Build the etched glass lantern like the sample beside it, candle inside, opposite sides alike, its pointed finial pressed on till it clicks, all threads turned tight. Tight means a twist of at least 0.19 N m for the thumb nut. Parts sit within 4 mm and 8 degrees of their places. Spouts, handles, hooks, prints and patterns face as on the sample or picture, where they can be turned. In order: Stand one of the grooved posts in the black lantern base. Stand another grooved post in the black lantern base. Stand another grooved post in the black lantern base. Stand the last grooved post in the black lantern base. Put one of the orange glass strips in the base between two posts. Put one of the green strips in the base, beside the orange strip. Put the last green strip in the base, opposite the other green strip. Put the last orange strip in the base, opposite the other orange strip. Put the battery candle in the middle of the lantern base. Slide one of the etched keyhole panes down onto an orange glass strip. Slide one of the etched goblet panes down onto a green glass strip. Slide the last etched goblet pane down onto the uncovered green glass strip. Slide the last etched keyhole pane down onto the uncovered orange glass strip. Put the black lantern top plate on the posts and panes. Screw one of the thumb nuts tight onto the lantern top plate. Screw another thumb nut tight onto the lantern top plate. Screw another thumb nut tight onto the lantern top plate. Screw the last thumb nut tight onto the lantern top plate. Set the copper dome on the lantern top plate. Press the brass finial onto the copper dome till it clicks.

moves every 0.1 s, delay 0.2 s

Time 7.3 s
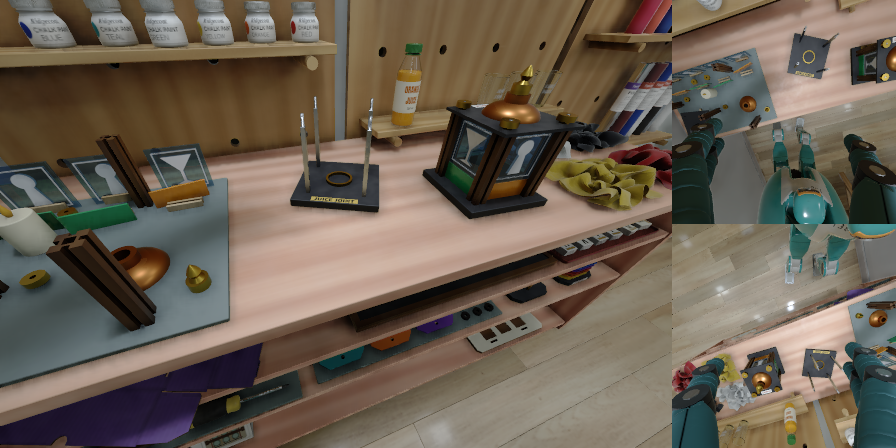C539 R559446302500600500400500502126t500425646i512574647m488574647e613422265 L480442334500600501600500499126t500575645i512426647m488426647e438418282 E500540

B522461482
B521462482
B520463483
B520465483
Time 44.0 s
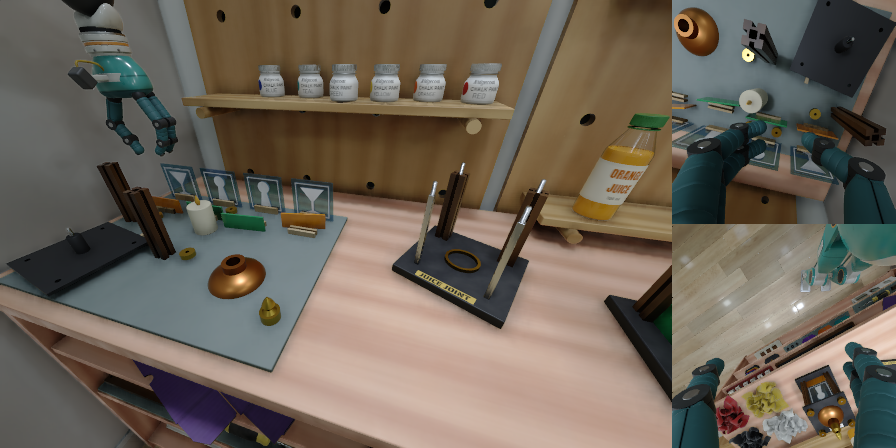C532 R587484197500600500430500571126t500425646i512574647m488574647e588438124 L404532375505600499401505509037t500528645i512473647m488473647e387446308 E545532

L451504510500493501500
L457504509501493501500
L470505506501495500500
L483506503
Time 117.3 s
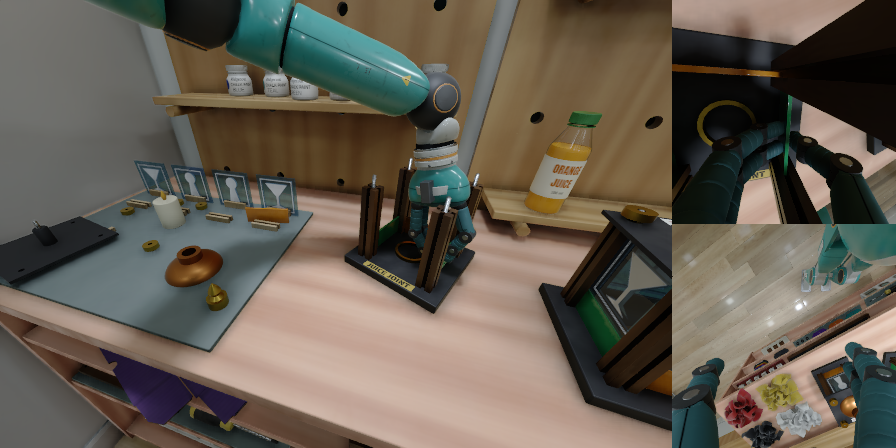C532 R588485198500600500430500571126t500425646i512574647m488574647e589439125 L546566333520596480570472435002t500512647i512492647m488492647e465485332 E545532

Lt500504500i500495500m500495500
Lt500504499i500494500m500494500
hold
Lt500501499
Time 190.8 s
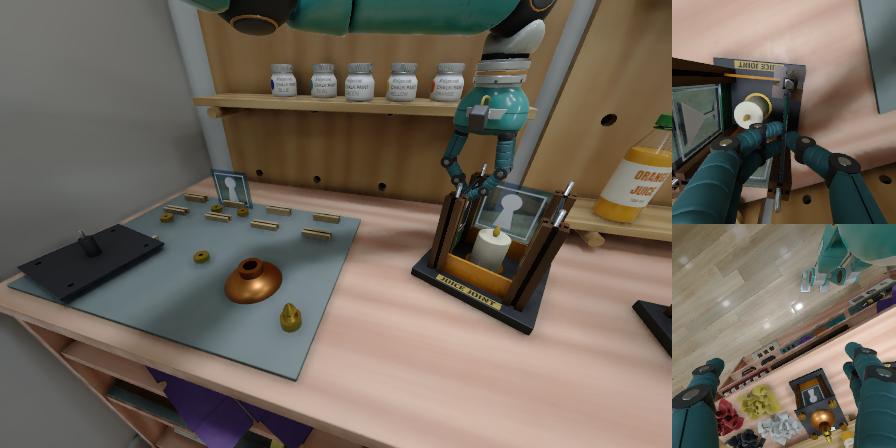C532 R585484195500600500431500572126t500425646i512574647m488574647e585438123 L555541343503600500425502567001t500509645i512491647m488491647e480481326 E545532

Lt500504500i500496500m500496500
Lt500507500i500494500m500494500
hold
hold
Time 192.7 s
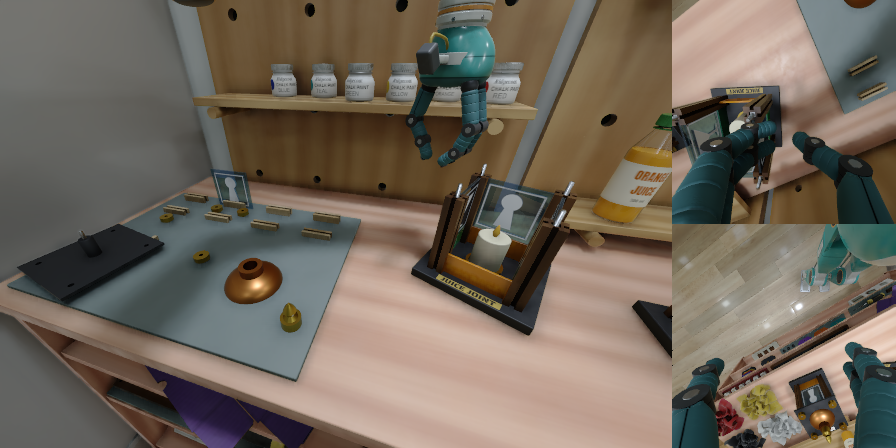C532 R585484195500600500431500572126t500425646i512574647m488574647e585438123 L536526343503600500436502577017t500518646i512484647m488483647e463474334 E545532

L448507504500513501500
L448508507500513500500
L449508510500513501500
L449507513500513501500
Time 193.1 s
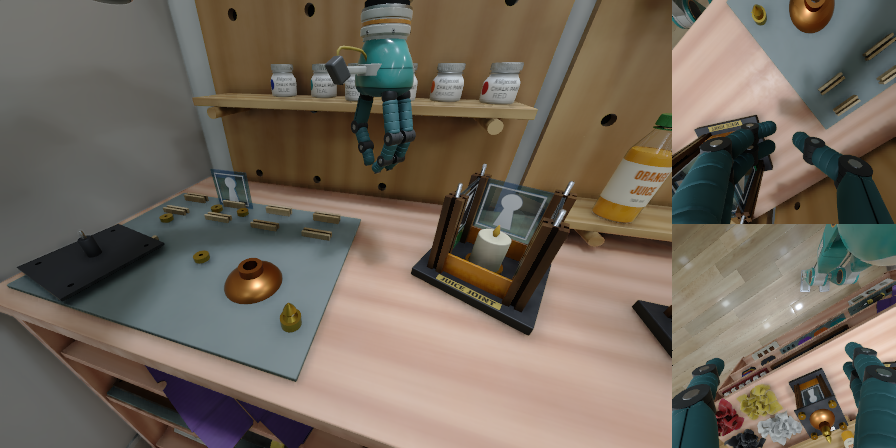C532 R585484195500600500431500572126t500425646i512574647m488574647e585438123 L510530345502600500454501589017t500518646i512484647m488483647e435473336 E545532

L450508515500513500500
L450508517500513500500
L452508520500513500500
L453508522501513501500
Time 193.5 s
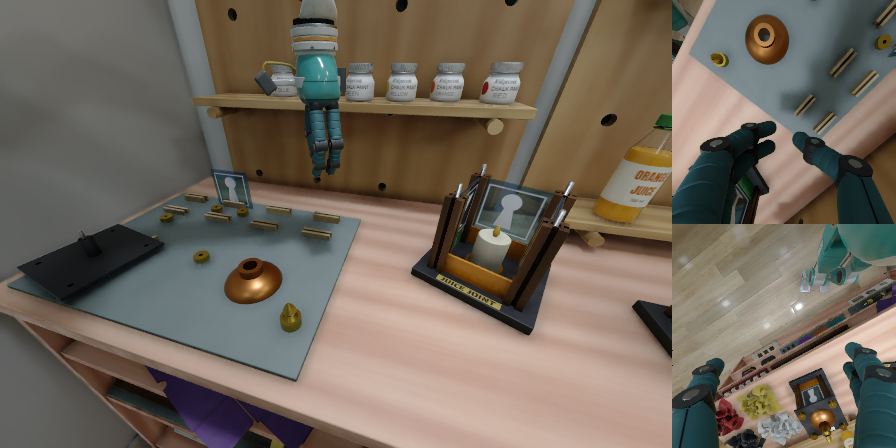C532 R585484195500600500431500572126t500425646i512574647m488574647e585438123 L488533351501600500472500596017t500518646i512484647m488483647e416468332 E545532

L454508525501513501500
L455507527501513500500
L456508530501513500500
L458508532501513500500
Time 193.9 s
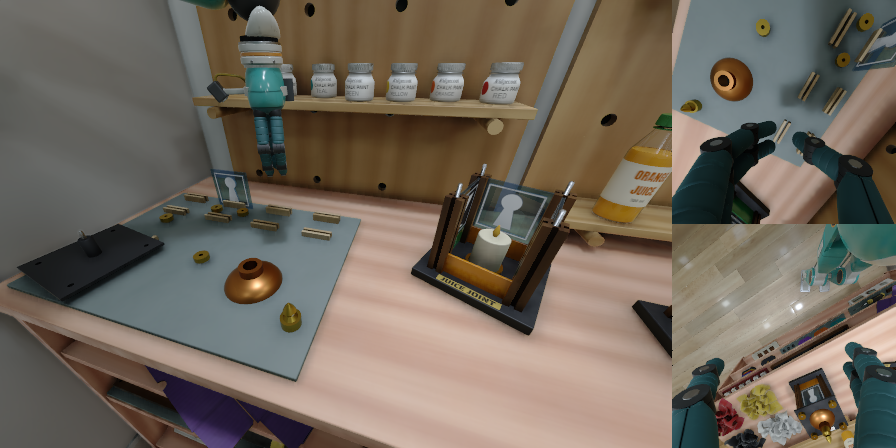C532 R585484195500600500431500572126t500425646i512574647m488574647e585438123 L469536362501600501491499600017t500518646i512484647m488483647e404462326 E545532

L460508534500513500500
L461507536501513500500
L462507537501512500500
L464507537501512501500
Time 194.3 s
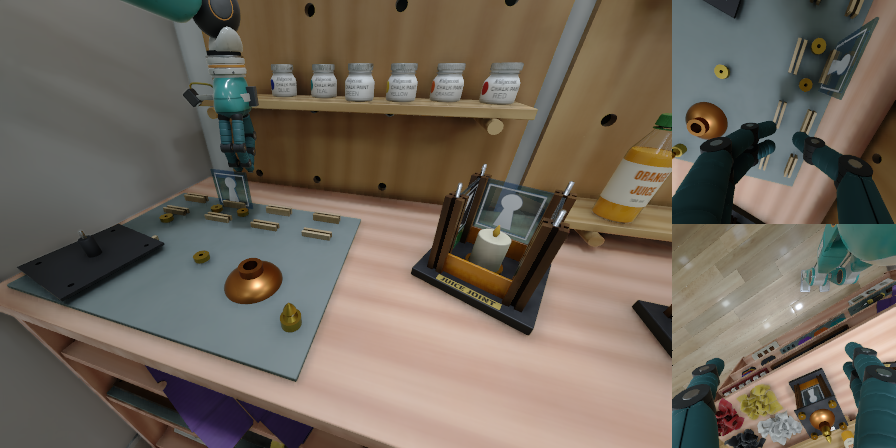C532 R585484195500600500431500572126t500425646i512574647m488574647e585438123 L451539377501600501510499600017t500518646i512484647m488483647e400461324 E545532

L467507535501512501500
L472507531501510500500
L481507522501507500500
L490507512501504501500
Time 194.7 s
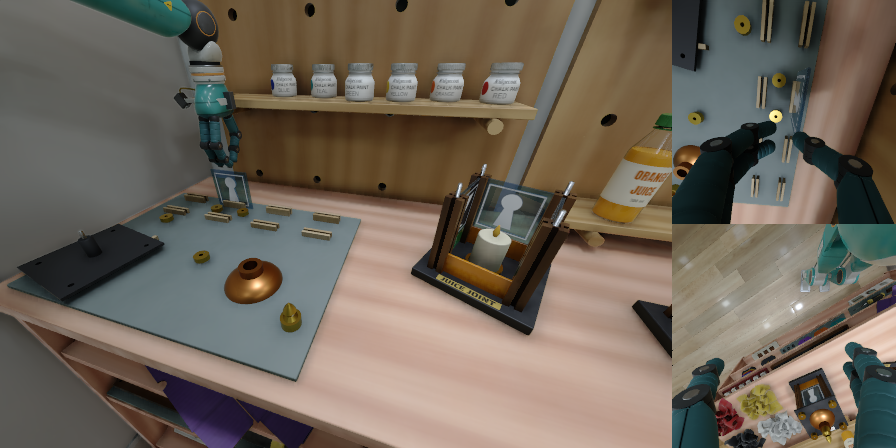C532 R585484195500600500431500572126t500425646i512574647m488574647e585438123 L437542392501600502526498597017t500518646i512484647m488483647e403466326 E545532

L496505504
L499502501
hold
hold
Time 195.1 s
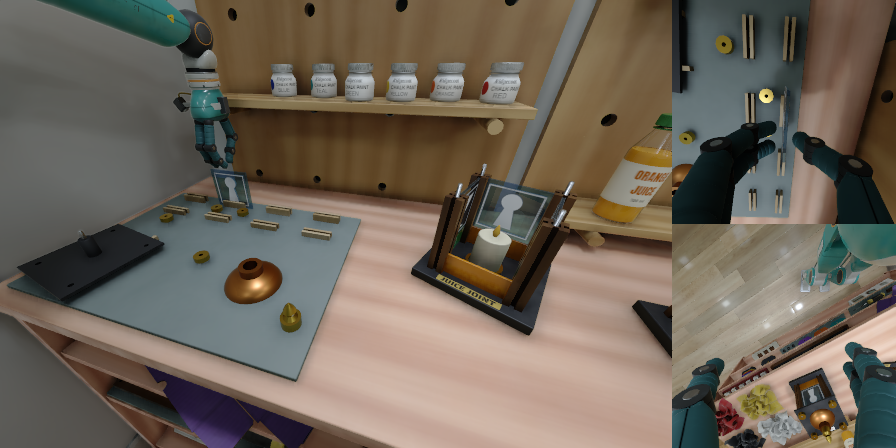C532 R585483195500600500431500572126t500425646i512574647m488574647e585438123 L434544395501600502529498596017t500518646i512484647m488483647e404468327 E545532

L500504501
L500509502
L501513501500501499500
L500515501
L500514500501500500500
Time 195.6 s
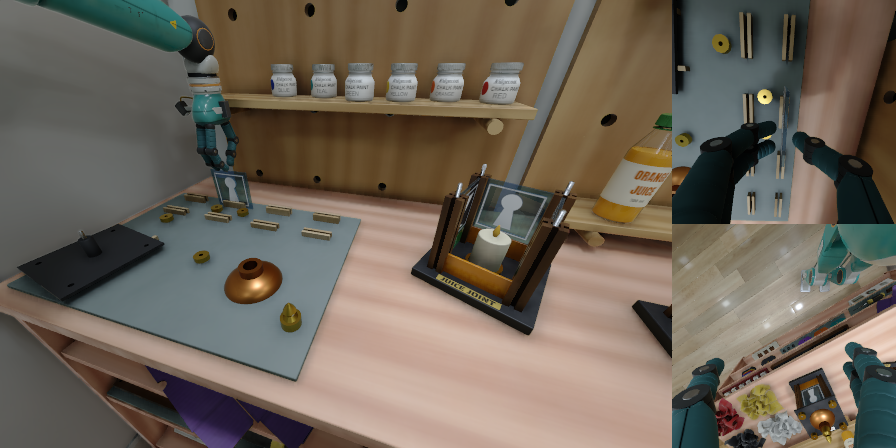C532 R585484196500600500431500572126t500425646i512574647m488574647e585438123 L434548395501600502530498595017t500518646i512484647m488483647e405470327 E545532

L500511500
L500506500
L500502500
hold
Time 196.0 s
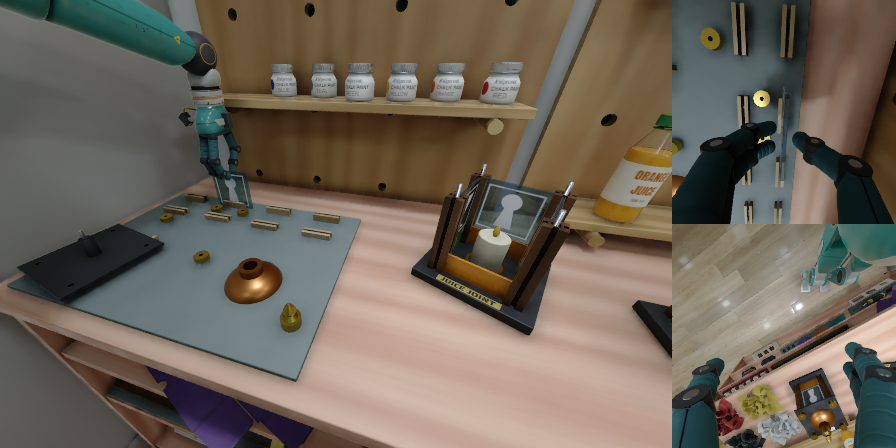C532 R585484195500600500431500572126t500425646i512574647m488574647e585438123 L434552395501600503530497595017t500518646i512484647m488483647e406473328 E545532

Lt500496500i500505500m500505500
Lt500495500i500506500
Lt500495500i500506500m500506500
Lt500495500i500506500m500506500
Lt500495500i500506500m500506500
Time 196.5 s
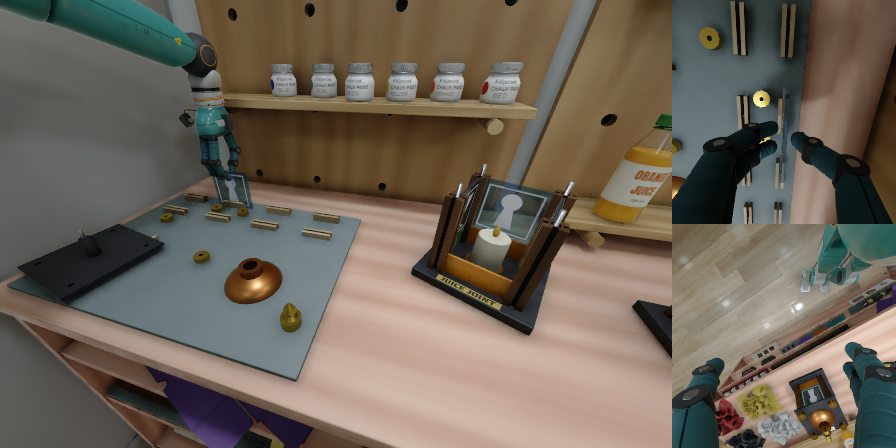C532 R585484195500600500431500572126t500425646i512574647m488574647e585438123 L434552395501600503530497595009t500514646i512488647m488487647e406473328 E545532

Lt500495500i500506500m500506500
Lt500497499i500503499m500502499
Lt500492495i500507496m500506496
Lt500486492i500511494m500510494
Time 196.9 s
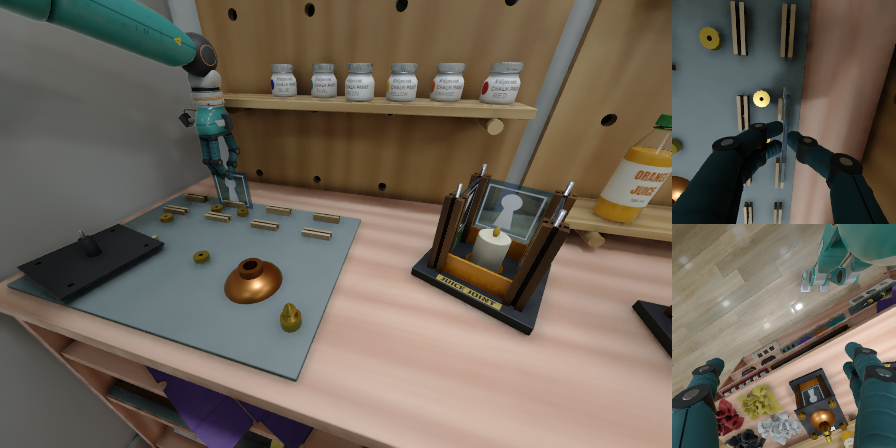C532 R585484195500600500431500572126t500425646i512574647m488574647e585438123 L434552395501600503530497595001t500511646i512492648m488492648e406473328 E545532

Lt500484492i500512494m500512495
Li500512494m500511495
L500499500
L500494500
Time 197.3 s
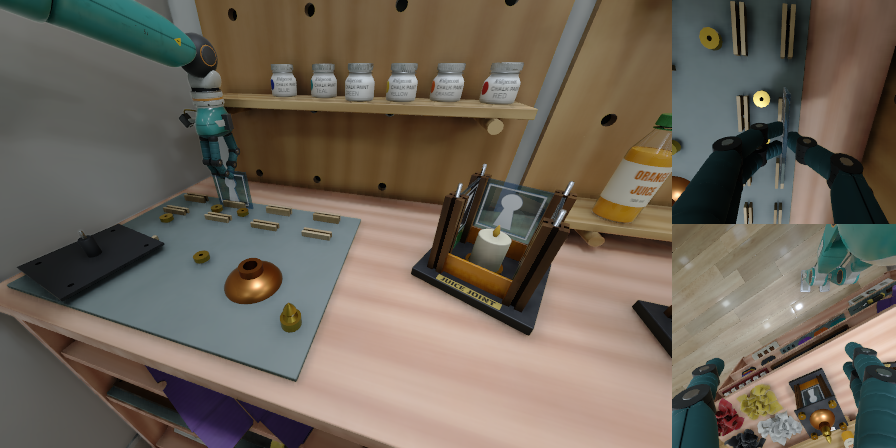C532 R585483195500600500431500572126t500425646i512574647m488574647e585438123 L434552395501600503530497595000t500509645i512493647m488493646e406473328 E545532

L502487499
L510480491500501500500
L520476482499503500500e493479496
L528474474499504500500e493476495
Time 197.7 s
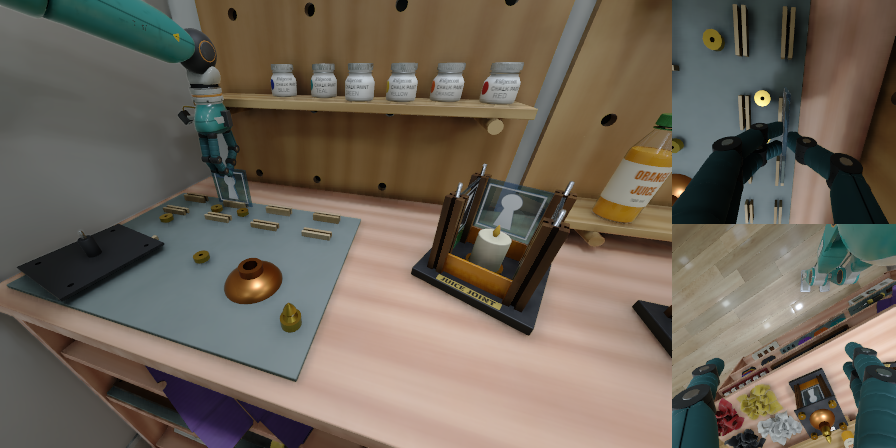C532 R585483195500600500431500572126t500425646i512574647m488574647e585438123 L435549395501600503530497595000t500509645i512493647m488493646e404470327 E545532

L533475470499504500500
L535476469499504500500
L536478468498504500500
L536477469499504500500
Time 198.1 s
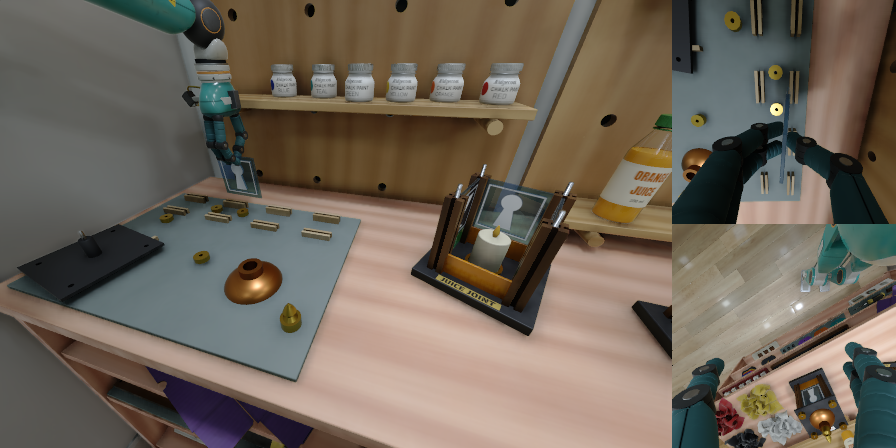C532 R585484195500600500431500572126t500425646i512574647m488574647e585438123 L447538383501600502535497594000t500509645i512493647m488493646e402461325 E545532

L537477470499505500500
L538478470499505500500
L539479471498505500500
L540480471498505500500
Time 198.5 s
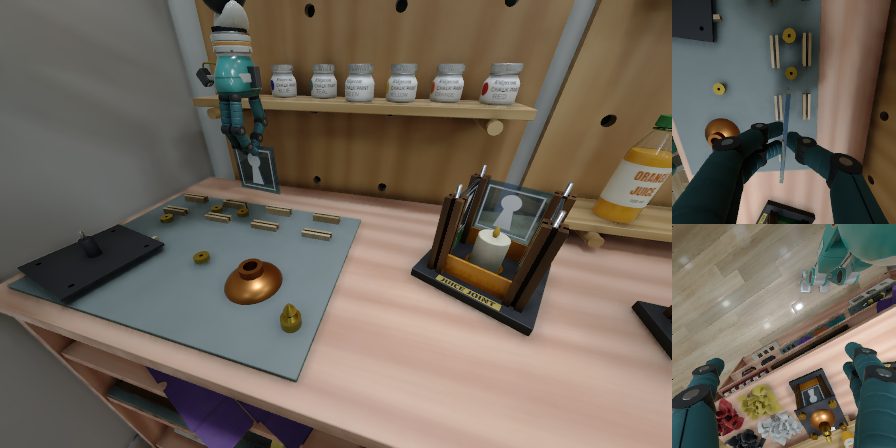C532 R585484195500600499431500572126t500425646i512574647m488574647e585438123 L463529370500600502541498591000t500509645i512493647m488493646e404459326 E545532

L541481472499504501500
L542482473499504501500
L543483473499505500500
L543484474499505500500
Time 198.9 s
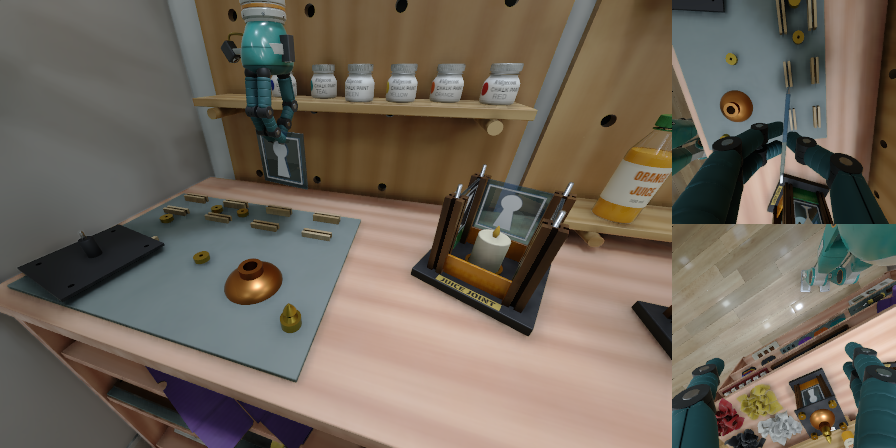C532 R585484195500600499431500572126t500425646i512574647m488574647e585438123 L480520357500600500547500588000t500509645i512493647m488493646e412462330 E545532

L544485475499505500500
L545486476499505501500
L546487477499505501500
L547488477499505500500
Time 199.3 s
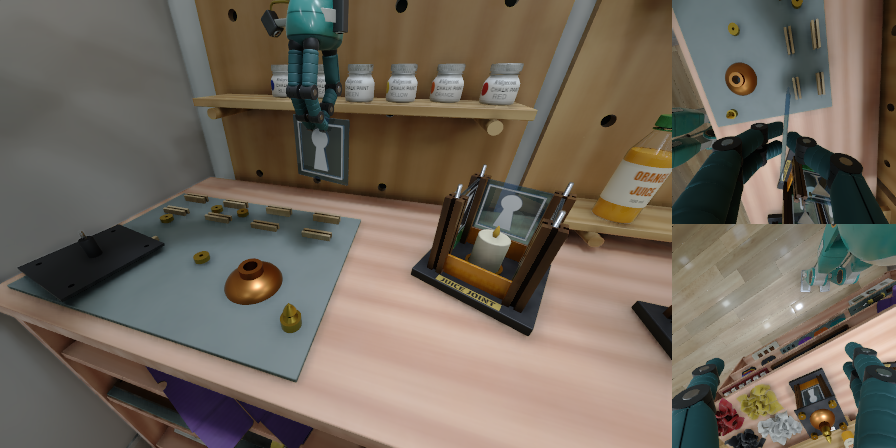C532 R585484195500600499431500572126t500425646i512574647m488574647e585438123 L499514346499600499553501585000t500509645i512493647m488493646e428466335 E545532

L547489478499505500500
L547491479499505500500e548493500
L548492481499504500500e547487497
L549492482500504500500e549490493
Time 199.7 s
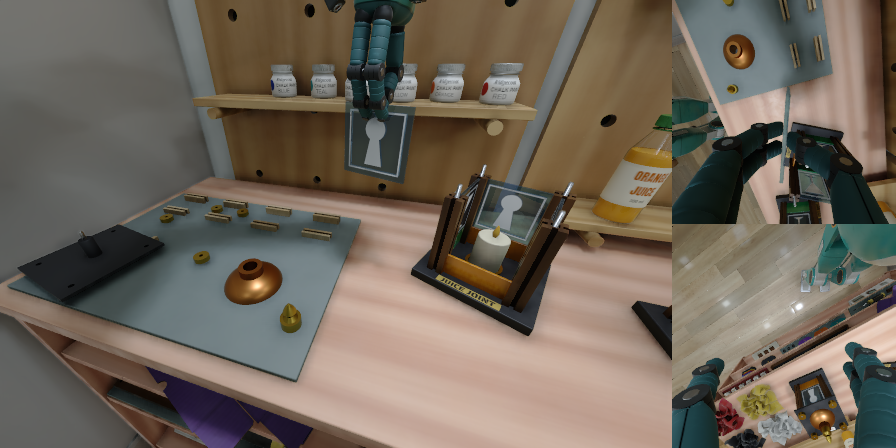C532 R584484195500600499431500572126t500425646i512574647m488574647e585438123 L518509336498600498560503580000t500509645i512493647m488493646e449466336 E545532

L549493482500505500500
L548494483499505500500e549491486
L546496484499504500500e545487484
L538499488500504500500
